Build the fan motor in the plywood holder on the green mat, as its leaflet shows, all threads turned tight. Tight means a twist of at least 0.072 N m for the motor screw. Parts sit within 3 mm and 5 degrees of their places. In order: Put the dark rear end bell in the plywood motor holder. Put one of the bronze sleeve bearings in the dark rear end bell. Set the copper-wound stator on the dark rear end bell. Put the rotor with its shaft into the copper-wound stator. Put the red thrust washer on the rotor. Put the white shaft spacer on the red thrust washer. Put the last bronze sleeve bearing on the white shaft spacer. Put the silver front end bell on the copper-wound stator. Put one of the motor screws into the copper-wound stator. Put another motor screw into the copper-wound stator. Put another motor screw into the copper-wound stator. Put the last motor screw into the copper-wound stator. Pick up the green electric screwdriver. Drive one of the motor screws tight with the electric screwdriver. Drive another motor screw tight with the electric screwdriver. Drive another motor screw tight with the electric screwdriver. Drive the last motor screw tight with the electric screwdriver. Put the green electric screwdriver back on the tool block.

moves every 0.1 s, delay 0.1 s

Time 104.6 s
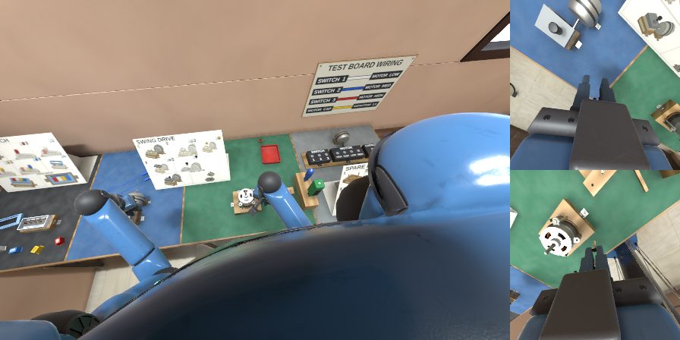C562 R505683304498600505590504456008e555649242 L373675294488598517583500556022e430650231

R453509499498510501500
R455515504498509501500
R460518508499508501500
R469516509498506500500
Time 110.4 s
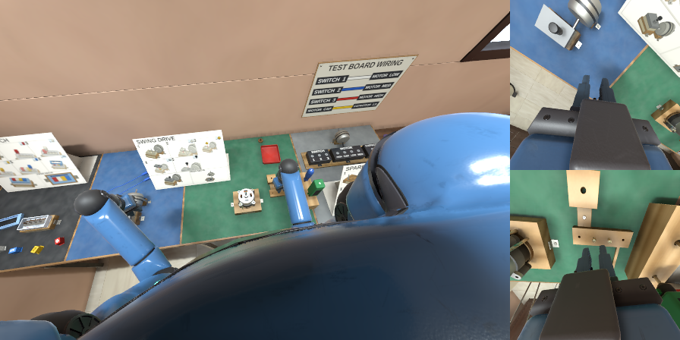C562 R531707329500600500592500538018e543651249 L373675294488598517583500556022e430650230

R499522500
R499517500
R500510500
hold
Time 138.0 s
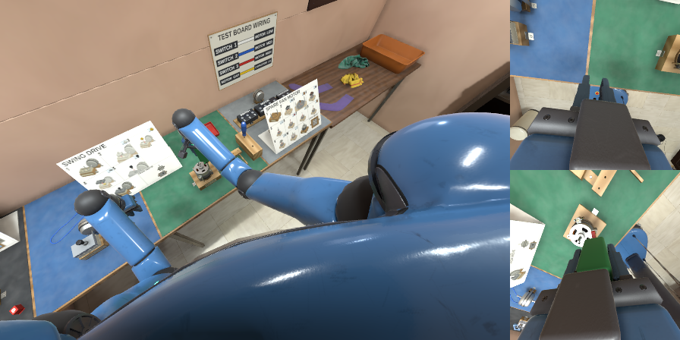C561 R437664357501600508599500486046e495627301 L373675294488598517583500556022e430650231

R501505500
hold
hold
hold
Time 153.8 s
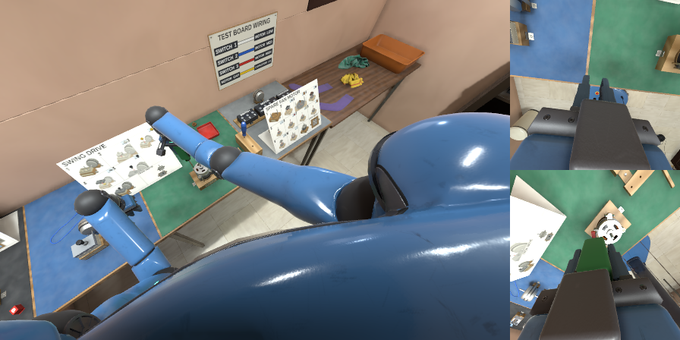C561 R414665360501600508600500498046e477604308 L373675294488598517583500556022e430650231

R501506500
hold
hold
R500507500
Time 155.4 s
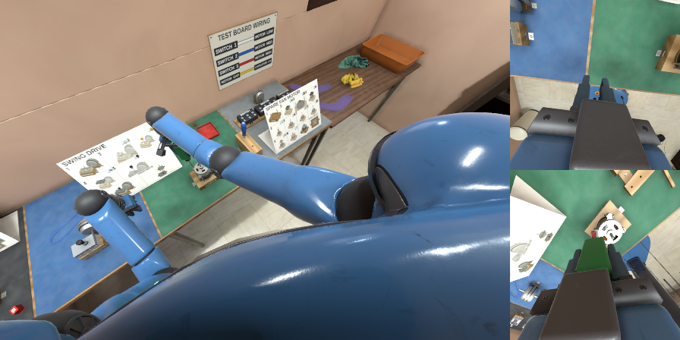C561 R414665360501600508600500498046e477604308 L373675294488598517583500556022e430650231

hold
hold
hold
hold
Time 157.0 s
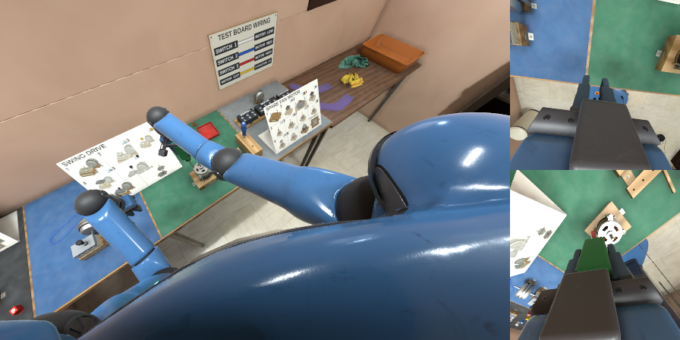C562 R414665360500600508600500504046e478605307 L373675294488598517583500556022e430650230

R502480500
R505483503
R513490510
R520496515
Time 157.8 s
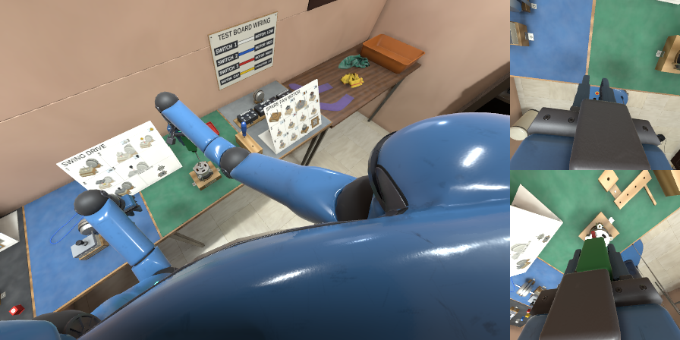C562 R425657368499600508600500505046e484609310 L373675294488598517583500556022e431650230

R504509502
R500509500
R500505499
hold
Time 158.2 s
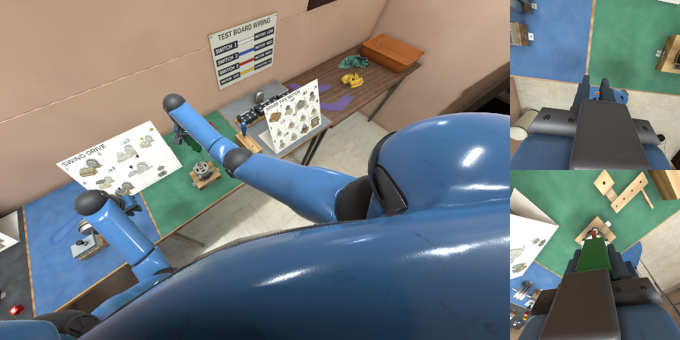C562 R428661370500600508600500505046e486611311 L373675294488598517583500556022e431650230

hold
R500501499
R500503498
R500504498
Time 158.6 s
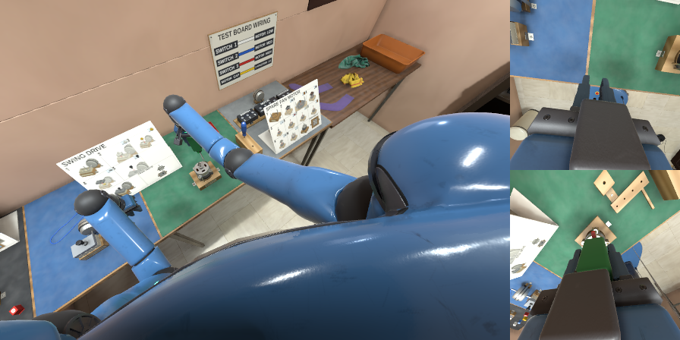C562 R428662370500600508600500505046e486611311 L373675294488598517583500556022e430650230

R500504499
R500505499
R500505500
R500504499
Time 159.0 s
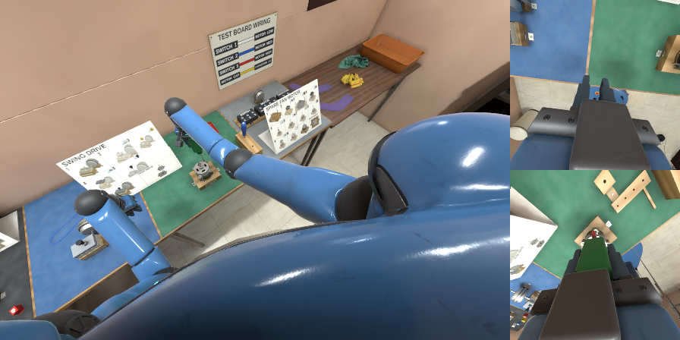C562 R428664370500600508600500505046e486611311 L373676294488598517583500556022e431650230

R500505499
R500506500
hold
hold
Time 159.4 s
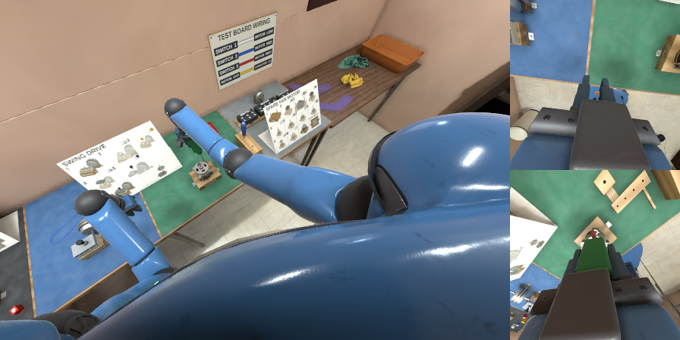C561 R427664370500600508600500505046e486611311 L373675294488598517583500556022e430650231

hold
hold
hold
hold
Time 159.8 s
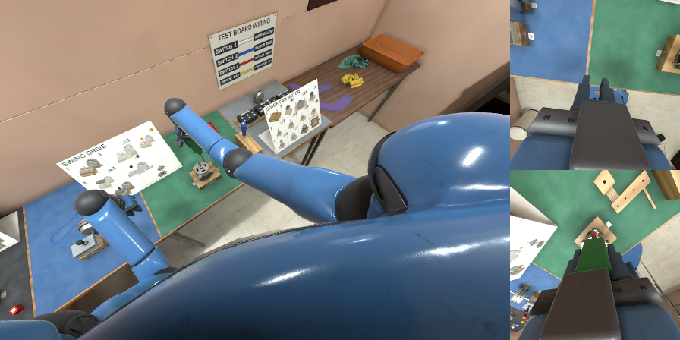C561 R427664370500600508600500505046e486611311 L373675294488598517583500556022e430650231

hold
R500506499
hold
R500506500
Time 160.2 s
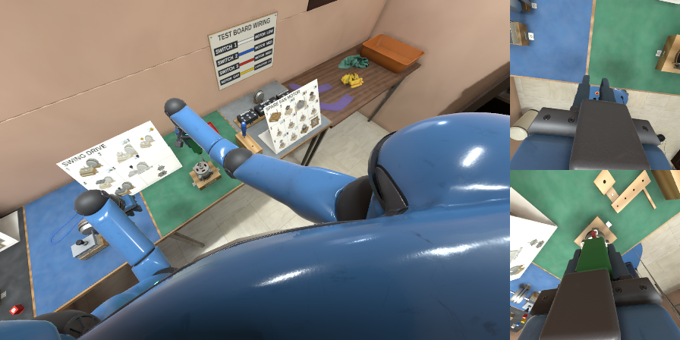C561 R427664370500600508600500505046e486611311 L373675294488598517583500556022e430650231

hold
hold
hold
hold
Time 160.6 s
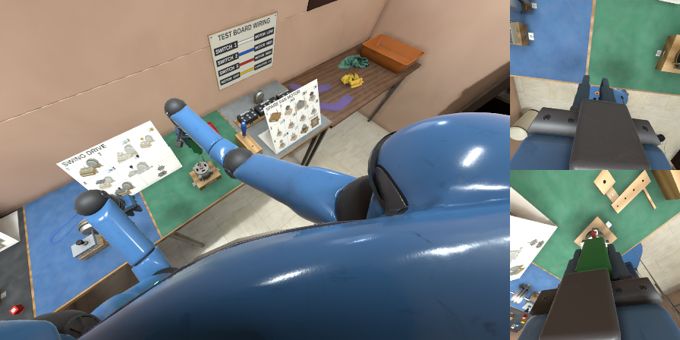C561 R427664370500600508600500505046e486611311 L373675294488598517583500556022e430650231

R500506500
hold
hold
hold
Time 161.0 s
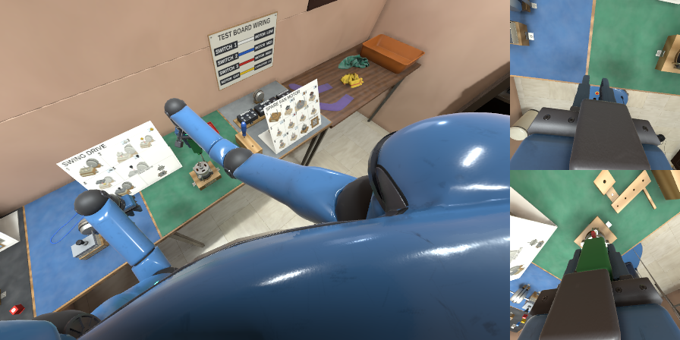C561 R427665370500600508600500505046e486611311 L373675294488598517583500556022e430650231

R500506500
hold
hold
R500506500
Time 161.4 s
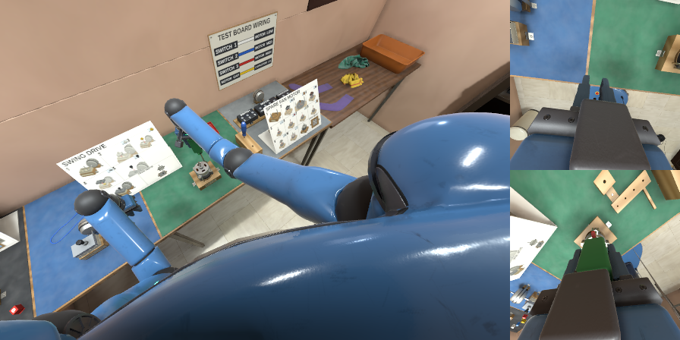C561 R427665370500600508600499505046e486611311 L373675294488598517583500556022e430650231

hold
hold
R500506500
hold
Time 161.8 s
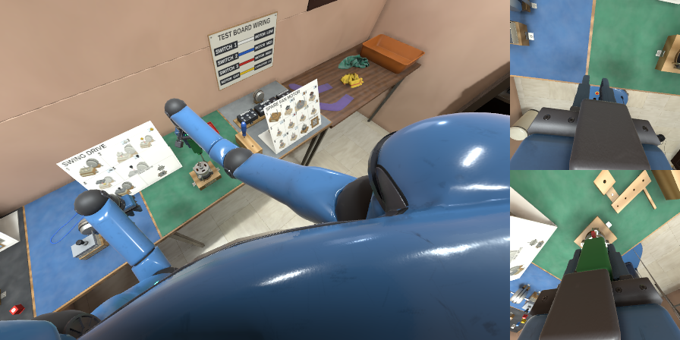C561 R427665370500600508600500505046e486611311 L373675294488598517583500556022e430650231

hold
R500506500
hold
R500506500
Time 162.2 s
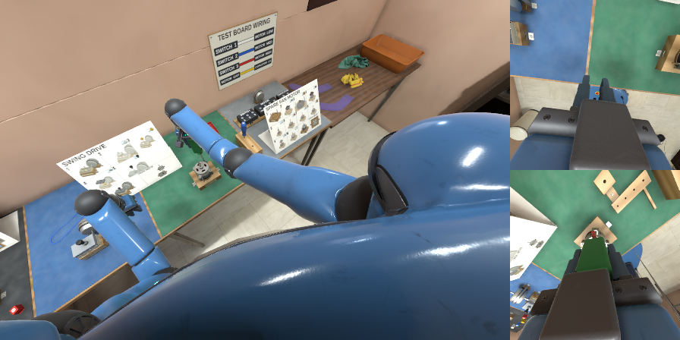C561 R427665370500600508600500505046e486611311 L373675294488598517583500556022e430650231

hold
hold
R500506500
hold
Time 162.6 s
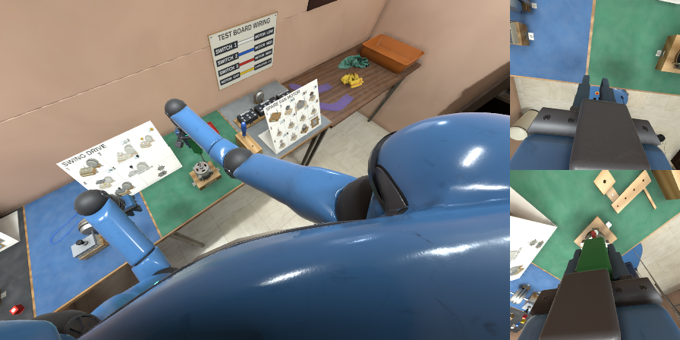C561 R427665370500600508600499505046e486611311 L373675294488598517583500556022e430650231

R500506500
hold
hold
hold
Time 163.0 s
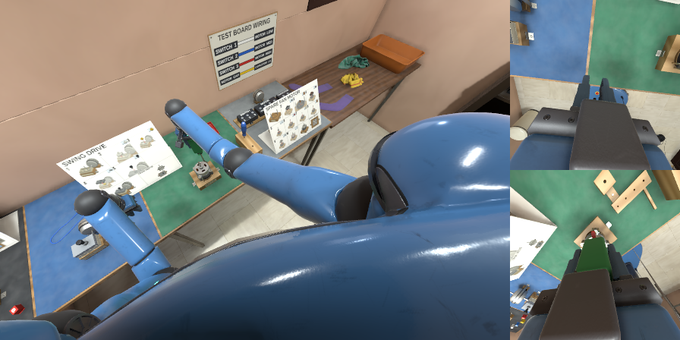C561 R427665370500600508600499505046e486611312 L373675294488598517583500556022e430650231

hold
hold
hold
R500506500500502501500
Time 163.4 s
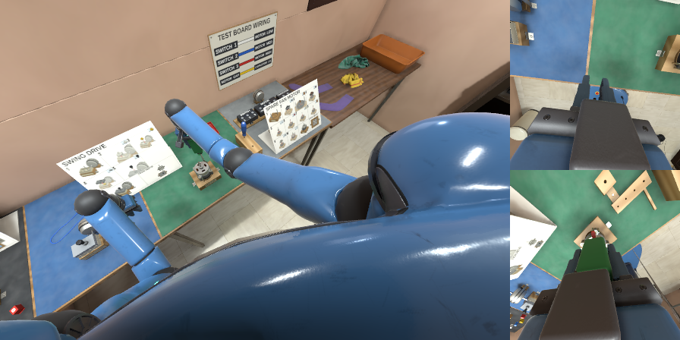C561 R427665370500600508600499506046e486610311 L373675294488598517583500556022e430650231

hold
hold
R500504499500499501500
R500502499500496501500
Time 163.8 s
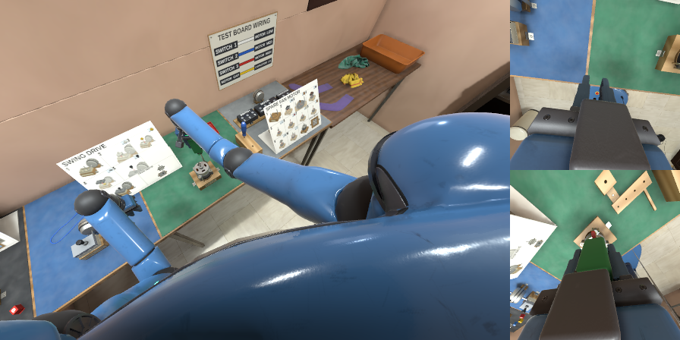C561 R427665370500600508600499507046e486610312 L373675294488598517583500556022e430650231

R500499500
R500495500
R500486500
R500479499
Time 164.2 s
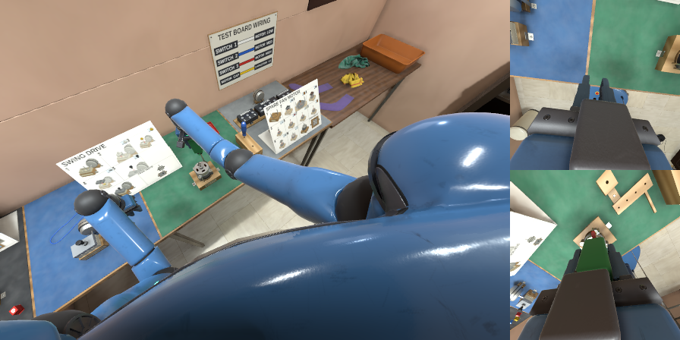C562 R428665370499600508599500510046e486612310 L373675294488598517583500556022e430650230

R503478500
R506482502500502500500
R515490507500507500500
R526499512500511500500
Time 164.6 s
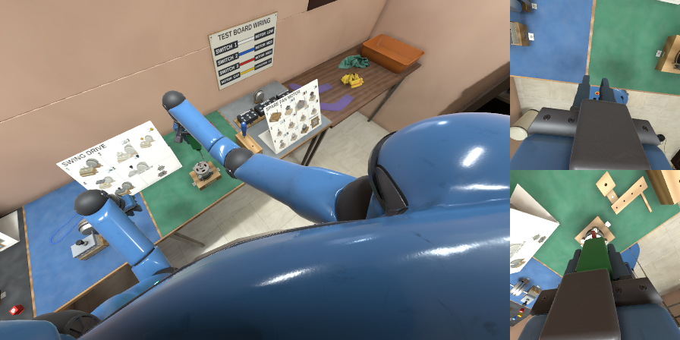C562 R429657370499600508600500509046e487611311 L373675294488598517583500556022e431650231

R536505517499515500500
R542506520499518500500
R545506520500519500500
R545505519500519499500
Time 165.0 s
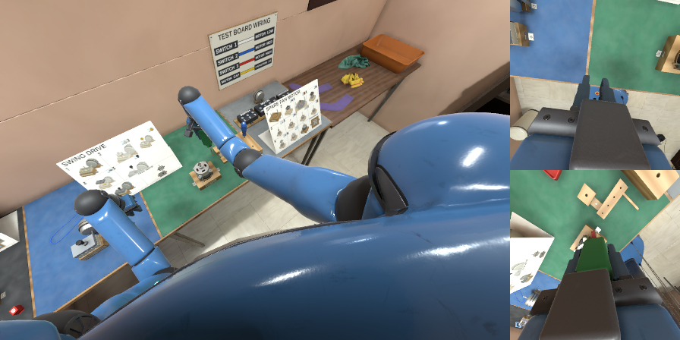C562 R443658377500600507599500487046e495616314 L373676294488598517583500556022e431650230

R544505519500519499500
R543506520500519500500
R543506520500519500500
R544506519500519500500
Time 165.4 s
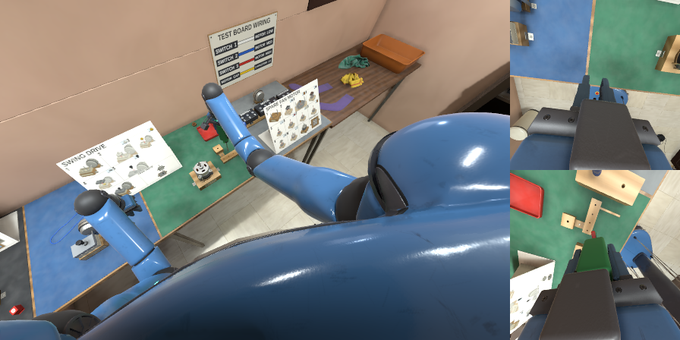C562 R463661386503600506591500459046e504620317 L373675294488598517583500556022e430650230

R544506519501519499500
R544505519501519499500
R541505517501518500500
R537505516501516500500
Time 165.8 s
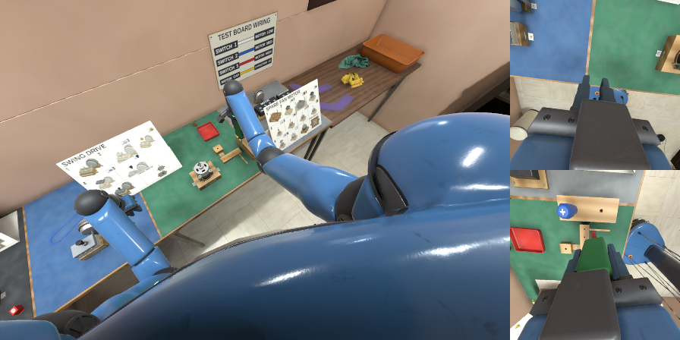C562 R482664394505600506575500434046e513622320 L373675294488598517583500556022e430650230

R527503512500512499500
R517501507500507499500
R508499503501503500500
hold
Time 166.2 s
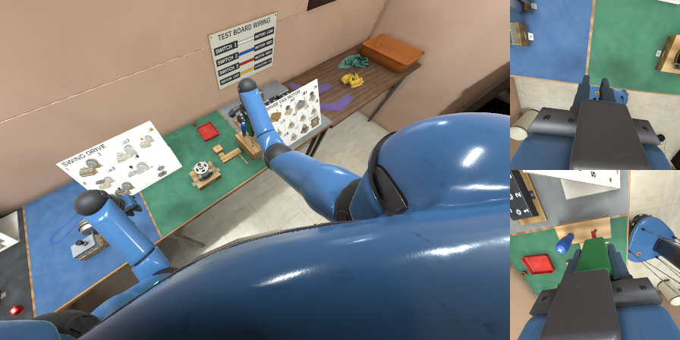C562 R495667400507600505561500421046e518621323 L373675294488598517583500556022e430650230

hold
hold
hold
hold
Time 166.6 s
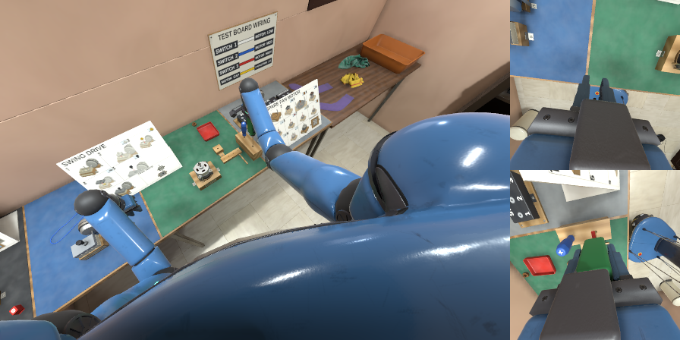C562 R495667400506600506561500421046e519622323 L373675294488598517583500556022e430650230

hold
R499504499
R499510499
R499511499499500500500
R500510499
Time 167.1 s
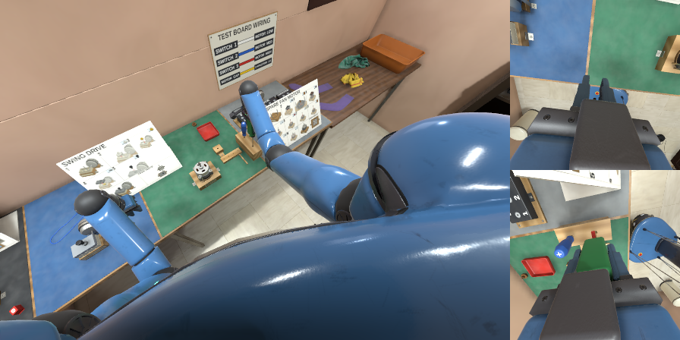C562 R495670400507600505561500421046e519622322 L373675294488598517583500556022e430650230

R500516500
R500524500
R500526499
R500524499
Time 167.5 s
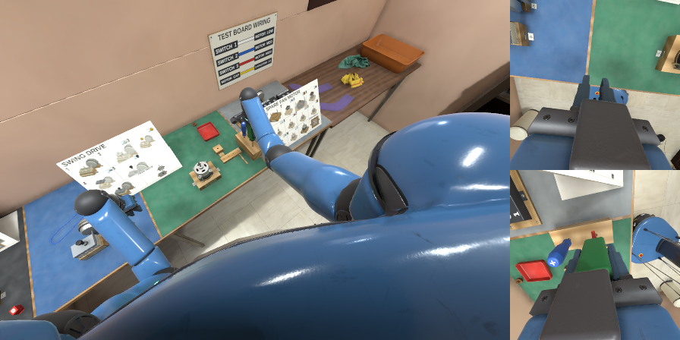C562 R495679400507600504561500421046e519622322 L373675294488598517583500556022e430650230

R500517499
R500509499
hold
hold
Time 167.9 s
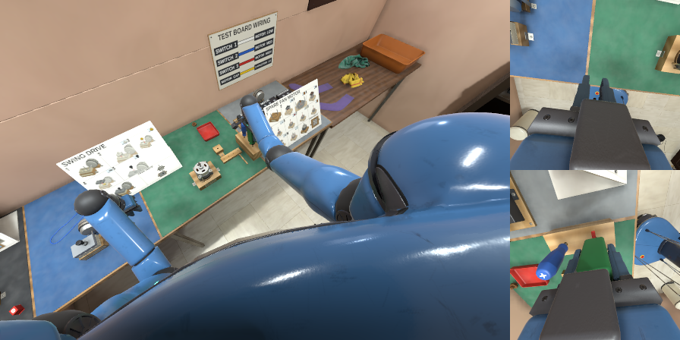C562 R495686400506600505561500421046e519622322 L373675294488598517583500556022e430650230

R500498500
hold
R500500500500500500524
hold
hold
